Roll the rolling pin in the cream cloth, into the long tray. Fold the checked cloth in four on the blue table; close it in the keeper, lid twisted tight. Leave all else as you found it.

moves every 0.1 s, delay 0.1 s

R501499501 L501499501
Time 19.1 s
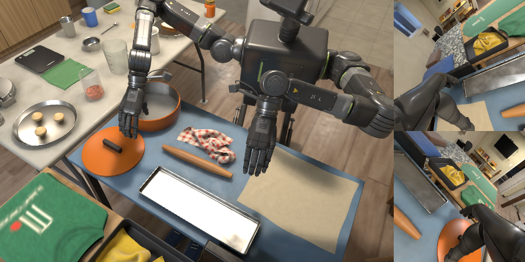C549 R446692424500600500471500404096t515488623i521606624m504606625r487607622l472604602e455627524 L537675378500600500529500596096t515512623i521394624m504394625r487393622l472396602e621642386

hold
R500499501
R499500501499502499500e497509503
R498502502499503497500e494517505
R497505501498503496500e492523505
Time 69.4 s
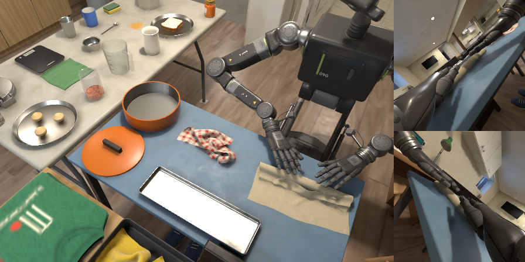C549 R582738410512585449520448417029t555604574i527644597m504653602r482645597l460623585e522704516 L619738393454585475575552541029t556396574i526357597m504347602r483355597l460377585e734689397

R487504471 L486504471
R485501467m500499502 L485501466m500501502
R484501466 L485501466e486497489
R484501466i500496505 L485501466i500504505e485497489
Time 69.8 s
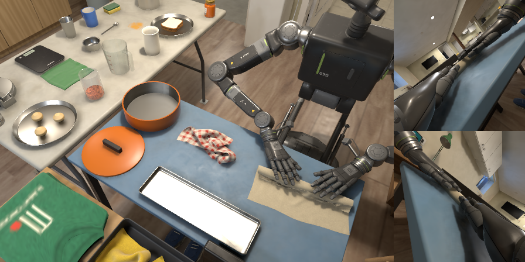C549 R579742400512585449520447417031t556604575i527647593m504654601r482645597l460623585e524705509 L614742384454585475575553541031t556396574i527353593m504346601r482355597l460377585e730691395

R484501467i500495505 L485500466i500505506e484497489
R484501467i500495506 L485500466i500505506e484498490
R488497474i500496504 L489497473i499505505e487496491
R494490488i500497504 L495490487i499504504e495493494
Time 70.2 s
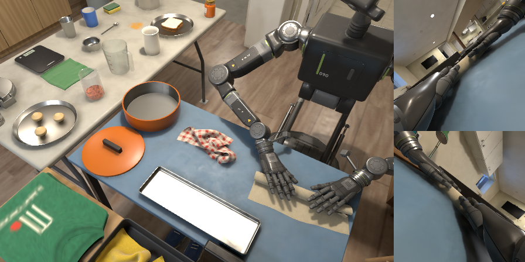C549 R573742386512585449520447417030t556604575i527644596m504654602r482645597l460623585e524701498 L608742370454585475575552541030t556396574i528356596m504347602r482355597l460377585e724690391

R500485501i500500501 L500485501t499500501e501491497
R504483508i500502498 L503483509i500498499e504491499
R506486513 L506486514i500497498e506493501
R507491518i500502497 L508491518t501500500i500498498e508496503
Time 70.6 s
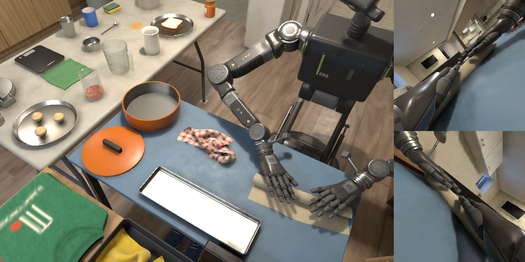C549 R572738384512585449520448417029t556604575i527643598m504654602r482645597l460623585e522697496 L607738368454585475575552541028t556396574i527358599m504347602r482355597l460377585e724687389

R509497521i500503497 L509497520i500499498e509500505
R509503522 L509503522t499500500i500500499e508504506
R509510520 L509510520i500501500e506507507
R507515516i500501498 L507515517i500501500e504510507
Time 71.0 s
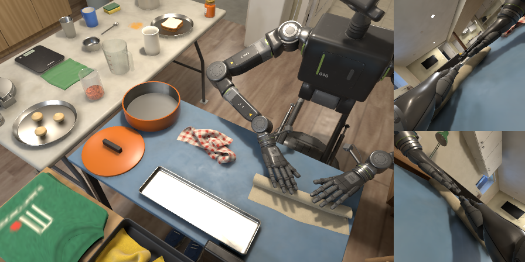C549 R575737392512585449520448417030t556604575i526644597m504654602r482645597l460623585e521699502 L611737375454585475575552541029t556396574i526359600m504347602r482355597l460377585e727687391

R502515504 L502515504i500497496e499509503
R494509486i500499500 L493508486e492505497
R487503472i500499501m500499501 L487503471500500500500i501495494e487500492
R485501466 L484502466i500497496m500502502e484498490
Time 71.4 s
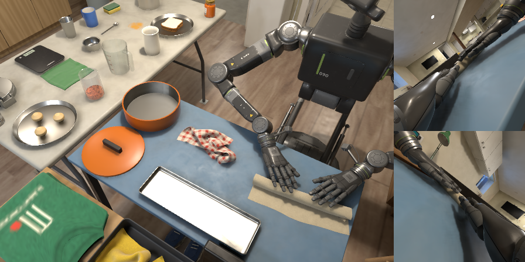C549 R576741393512585449520447417031t556604575i526644596m504655600r482646597l460623585e523703503 L611741377454585475575553540029t555396574i527358599m504345600r482355597l460377585e727690392

R484501466m501498502 L484502465i500499498
R484501467i500497504m501499501 L485501466i500501500
R485500467i501496505 L485501466i500502500
R485500466i501496505m500500499 L485502466
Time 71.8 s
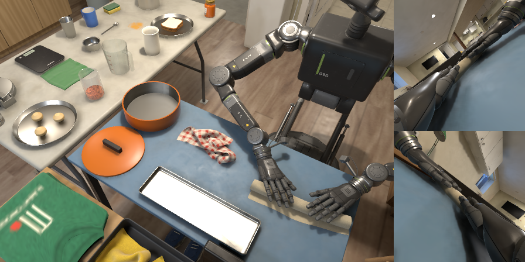C549 R569742379512585449520447417031t556604575i526646594m504653603r482645597l460623585e524699492 L605741363453585475574553540030t555396574i527354594m504347603r482355597l460377585e721690389

R488496474i501496505 L488497473i499503501
R494489486 L495487486i499501501
R500483496t499500500 L502481498i500500501
R503479499i500501499 L508478503i500500501
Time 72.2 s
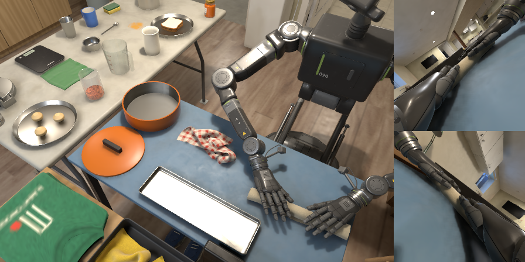C549 R565741368512585449520448417028t556604574i527642599m504653602r482645597l460623585e525693483 L601741352454585475575552541029t555396574i527357595m504347602r482355597l460377585e715688385

R505479497502503500500i500502498e498483491 L512478504501497498500i500500501e509476497
R507480493506509500500e502482484 L517477505505494494500i500501502
R510479489509513499500 L521476506508491491500i500500501
R511480488511515499500 L526476507509490490500
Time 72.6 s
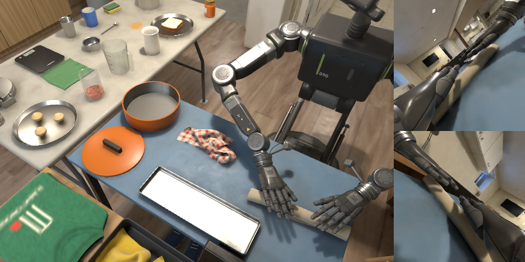C549 R566733367510587452515451414029t555604574i527643597m504653602r482645597l460623585e525687480 L605732354458587476575549545029t555396574i527357597m504347602r482355597l460377585e719678384

R512479488511516499500 L530475508509489490500
R513479487511516499500 L532474509508490490500
R512479487510515499500 L531475509508490489500
R512479487510515500500 L531475509509490489500
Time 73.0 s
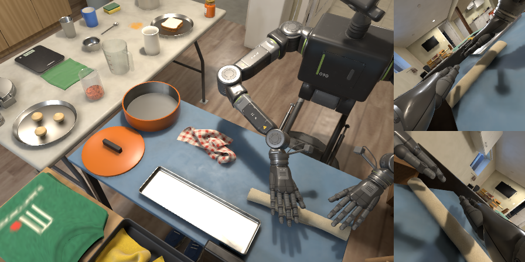C549 R571726362502593464495465407029t555604574i527643597m504653602r482645597l460623585e530680469 L618723356473594482572533561029t555396574i527357597m504347602r482355597l460377585e725666385

R512480487511515500500 L531475509509490490500
R512480486511515499500 L531475509509490490500
R512479486510515499500 L531474508509490490500
R512480487510514499500 L531474508509490490500
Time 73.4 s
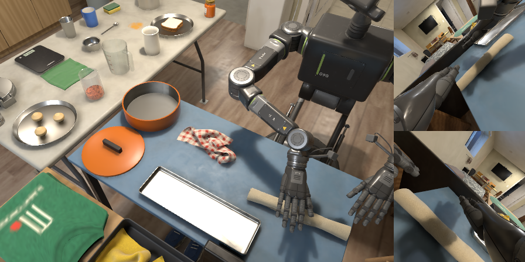C549 R576718356497598479474479406029t555604574i527643597m504653602r482645597l460623585e540673457 L631714360488599491566514574029t555396574i527357597m504347602r482355597l460377585e732659389

R510483490508511500500e529482477 L525479507507492491500
R505491496504506500500 L512489505
L502495502
hold
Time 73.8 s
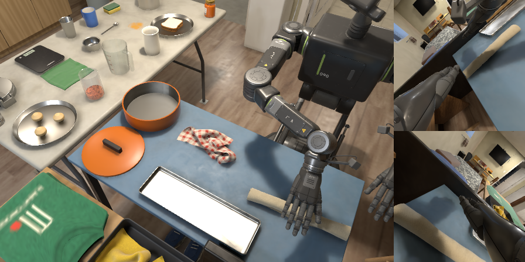C549 R580712352496599491460490409029t555604574i527643597m504653602r482645597l460623585e550667448 L642706363499600500558500581029t555396574i527357597m504347602r482355597l460377585e735656392

hold
L500499501
L500499501500499500500
L500499501t503502501i500502502
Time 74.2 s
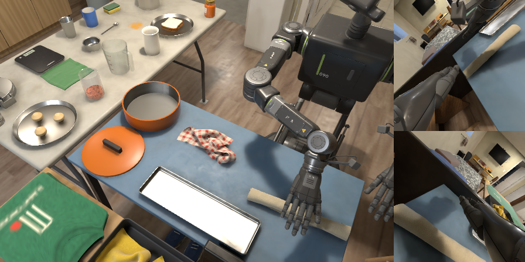C549 R579712352496599491460490409029t555604574i527643597m504653602r482645597l460623585e550667448 L641706363500600500558500581029t555396574i527357597m504347602r482355597l460377585e735656392

Lt519519511i498509510m500506506r500502503
Lt521547530i496521519m500517514r502511511l502503504
Lt499575543i495529521m500533519r503520517l506508510
Lt456588538i497527516m500533515r504529518l510515515
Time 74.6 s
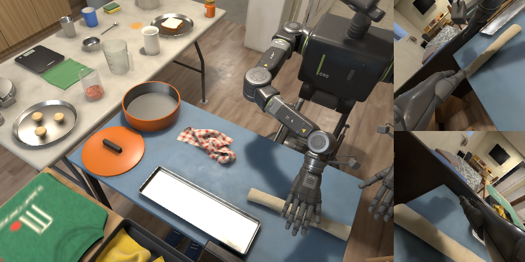C549 R579712352496599491460490409029t555604574i527643597m504653602r482645597l460623585e550667448 L641706363500600500558500582046t577427595i524372612m504360614r484362605l461379587e735656391

Lt442569520i498517508m500524508r503526513l509515513
Lt460539503m500514503r502517507l506509507
Lt483517497l502504503
Lt492507498l501501501
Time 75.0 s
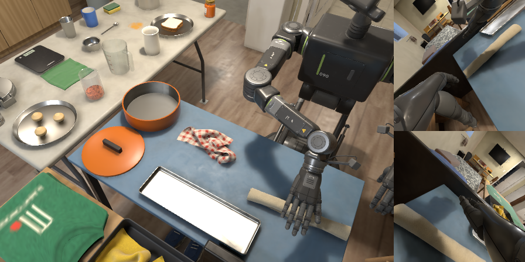C549 R579712352496599491460490409029t555604574i527643597m504653602r482645597l460623585e550667448 L641706363500600500558500582096t521508625i521394624m504392625r487392622l471395602e735656392

hold
Rt503498501i499498502m500500501
Rt519481512i498491510m500494507r501498503 Lt499500500
Rt521453530i496480518m500479517r502489510l502497504
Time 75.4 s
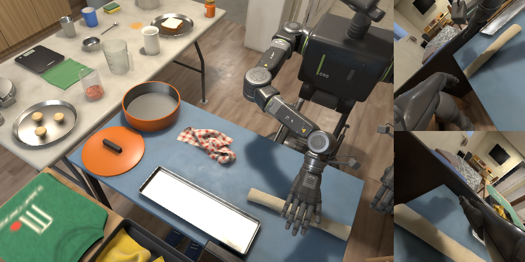C549 R579712352496599491460490409030t558602575i527642599m504653602r482645597l460623585e550667448 L641706363500600500558500582096t516513623i521394624m504393625r488393622l472396602e735656392

Rt499425544i495471521m500470519r503479516l505492510
Rt456412538i496473516m500463514r504470518l509485515
Rt442431519i498483508m500474507r503481511l509485512
Rt460460503r502485507l506491507
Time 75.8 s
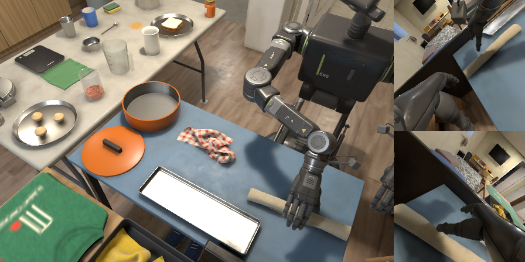C549 R579712352496599491460490409082t547514625i521610622m504614624r486618617l468611597e550667448 L641706363500600500558500582096t515512623i521394624m504393626r488393622l472396602e735656391

Rt484483497i500498501r501491503l503495503
Rt492494498l501499501
hold
R500500502501500500500t496505501i500489502m500494500r500494500l501497502
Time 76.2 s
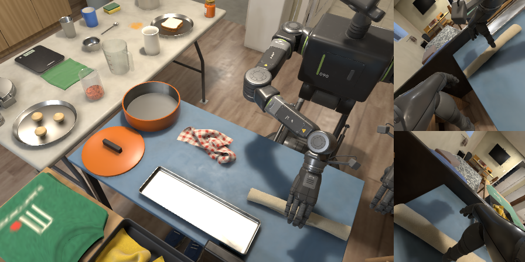C549 R579712352496599491460490409096t517488623i521607624m504607625r488607621l471605602e550667448 L641706363500600500558500582096t515512623i521394624m504393625r488393622l472396602e735656391

R500503504502501499500t499511501i500484501m500488500r500489500l501491505
R501506506503502499500t500515501i500486500m500488500r500487500
R501507507503502498500t500512500i500490500m500488500r500487500l500491504
R502507506503501498500t500511500m499488500r500488500l500490503
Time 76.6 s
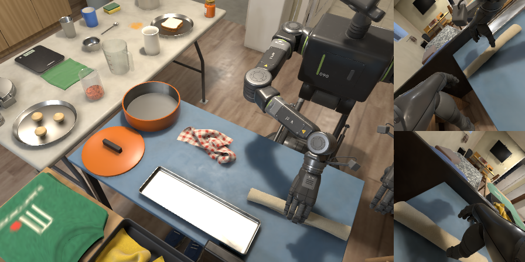C549 R580714354497600494458493410075t515502625i521590625m505594625r488594621l472596606e550668448 L641706363500600500558500582096t515512623i521394624m504393625r488393622l472396602e735656391

R501508506503501498500t500505500i500495500m499495500r500494500l500491502
R501509506503501499500t500504500m500495500r500496500l500496501
R501510505503502499500t500506500i500497500m500499500l500498500
R501512504t500501500i500499500m500498500l500499500
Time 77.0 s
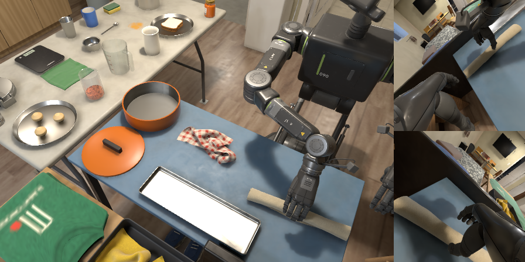C549 R580718356499600498456498410060t515509624i521584625m504585625r488585621l472587609e550669448 L641706363500600500558500582096t515512623i521394624m504393625r488393622l472396602e735656391

R501514504501500499500t500505500i500496500m500498500
R500516503t500498500i500501500m500499500
R500517502500500500500i500501500
R500515502
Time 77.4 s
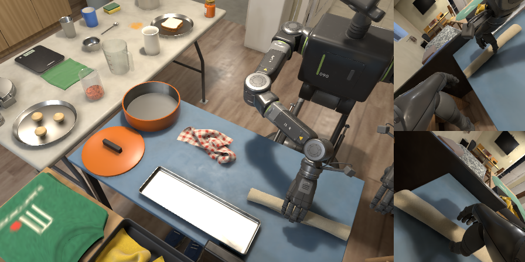C549 R580725357500600500456500410056t515512625i521582625m504584625r488584621l472586609e551673448 L641706363500600500558500582096t515512623i521394624m504393625r488393622l472396602e735656391

Rt500499500
hold
hold
Rt500505500i500495500m500495500r500495500l500495500
hold
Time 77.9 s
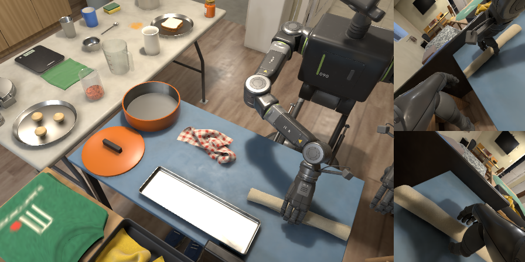C549 R581728357500600500456500410058t515510625i521583625m504583625r488584621l472585609e551675448 L641706363500600500558500582096t515512623i521394624m504393625r488393622l472396602e735656391

Ri500495500m500495500r500495500l500495500
Rt500504500i500495500m500495500r500495500l500495500
Rt500504500i500495500m500495500r500495500l500495500
Rt500504500i500495500m500495500r500495500l500495500
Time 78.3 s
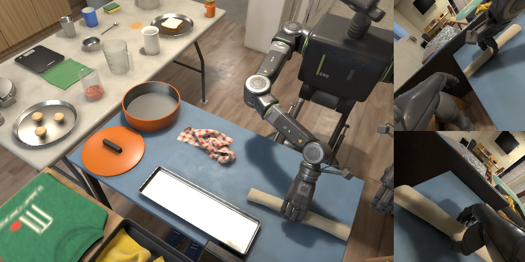C549 R581728357500600500456500410044t515516625i521576625m504576625r488576621l472578609e551675448 L641706363500600500558500582096t515512623i521394624m504393625r488393622l472396602e735656391

Rt500504500i500495500m500495500r500495500l500495500
Rt500504500i500495500m500495500r500496500l500495500
Rt500505500i500495500m500495500r500496500l500495500
Rt500506500i500494500m500495500r500496500l500495500
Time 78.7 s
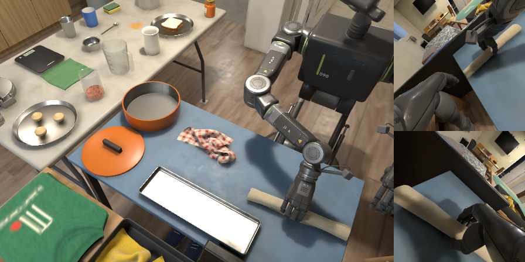C549 R581728357500600500456500410036t515519625i521571626m504571625r488571621l472571609e551675448 L641706363500600500558500582096t515512623i521394624m504393625r488393622l472396602e735656391

Rt500503500i500494500m500494500r500495500l500495500
Rt499502499i500493499m500494499r500495500l500495500
Ri500492499m500493499r500495500l501494500
Ri500492499m500493499r500495500l501494500
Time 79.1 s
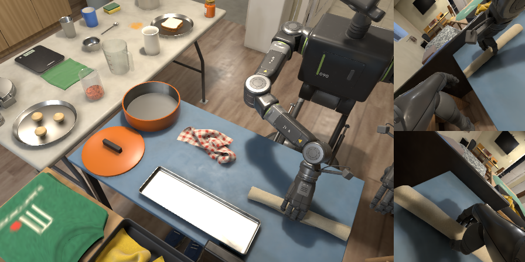C549 R581728357500600500456500410036t516516625i521567626m504567626r488566622l472565609e551675448 L641706363500600500558500582096t515512623i521394624m504393625r488393622l472396602e735656391

Rt500504499r500494500l500495500
Ri500498499m500493499r500494500l500495500
Rt500505499m500493499r500494499l500495500
Rt499505500r500493499l500495500
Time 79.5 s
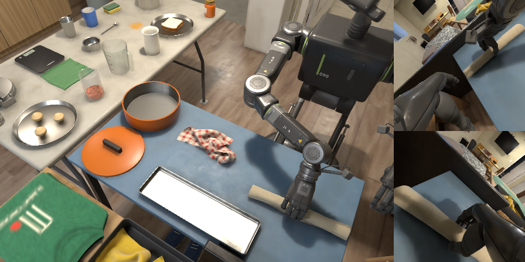C549 R581728357500600500456500410036t516512624i521564626m503562626r487562622l472558609e551675448 L641706363500600500558500582096t515512623i521394624m504393625r488393622l472396602e735656391

Rt499510499i500496499m501497498r500495499l500501500
Rt500521497i499491498m501495497
Rt500531494i499487496m501493496
Rt500533493i499486495m500492497r501495498
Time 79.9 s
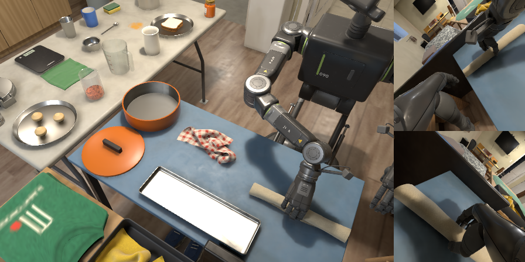C549 R581728357500600500456500410035t517512624i521563625m504561626r487559622l472557609e551675448 L641706363500600500558500582096t515512623i521394624m504393625r488393622l472396602e735656391

R499492501
R497480501t500533493i500485495m500491497l500499500e498487499
R493469501i500484495m501490496
R487467502t500534492i499483495l500498500
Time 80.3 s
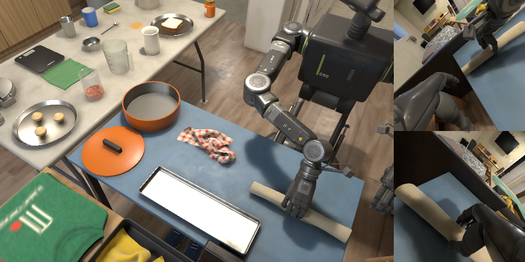C549 R580723357500600500456500410034t517513625i521563625m503561626r487559622l472557609e551673448 L641706363500600500558500582096t515512623i521394624m504393625r488393622l472396602e735656391

R478473503499501500500m501489496
R468479503498501501500
R459486503497502502500t500535492i500482494l500499500
R451491504496502502500
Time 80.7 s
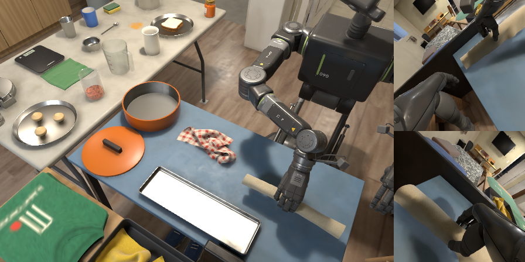C549 R570714357499600498455498411034t518513625i520563626m504561626r487559622l472556609e546668451 L641706363500600500558500582096t515512623i521394624m504393626r488393622l472396602e735656392

R446494504496502502500m501488496l500499500e479498518
R442496505497502502500i499482494l500499500e480498518
R443496504497502502500e483499517
R441497504496502502500t500536492i498481494m500488495l501499500e484501516
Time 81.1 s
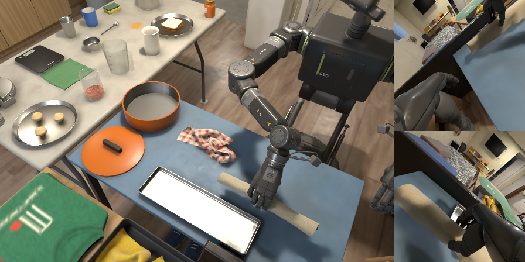C549 R548712358496600494452492412034t518513625i522563626m504561627r487559622l472555609e537667458 L641706363500600500558500582096t515512623i521394624m504393626r488393622l472396602e735656392

R442497504496502502500e486501515
R441497505496502502500t500537491m500487495l500499500e488502513
R442497504496502502500i500480493m501487495l500498500e491502510
R442496504496502502500e494502507
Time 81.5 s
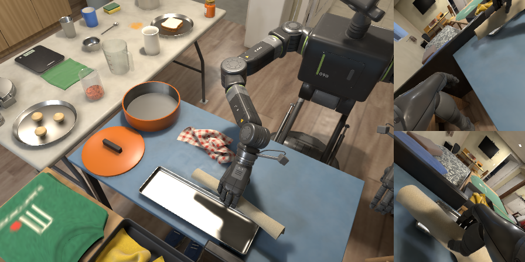C549 R524711359493599488450487414034t519513625i520563627m503561627r487558622l472554610e531667464 L641706363500600500558500582096t515512623i521394624m504393626r488393622l472396602e735656392

R442496504496502502500e497502504
R441497504496502502500e500502500
R453497504497501502500t499538491i498480493m501487495
R476498503
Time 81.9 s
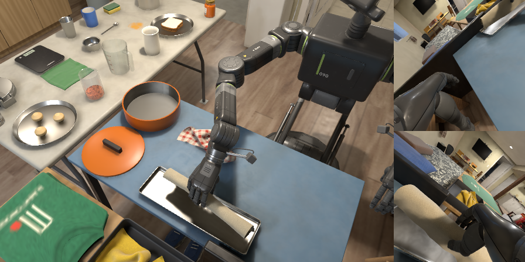C549 R500711360490598484449481416034t519513625i522563627m503561627r487558622l473552610e529668467 L641706363500600500558500582096t515512623i521394624m504393626r488393622l472396602e735656392

Ri499479493
Rm501486494l500499500
hold
hold
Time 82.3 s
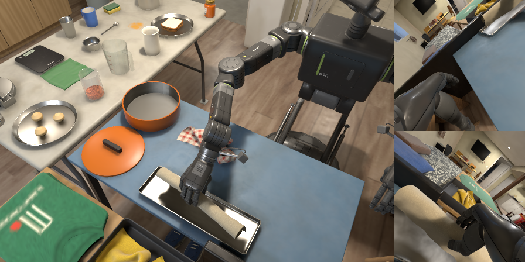C549 R497711360490598483449480416034t518513625i521563627m503560628r487558622l472552610e529668466 L641706363500600500558500582096t515512623i521394624m504393626r488393622l472396602e735656392

Rt499539490m501486494
Ri499479492m501486494
hold
hold
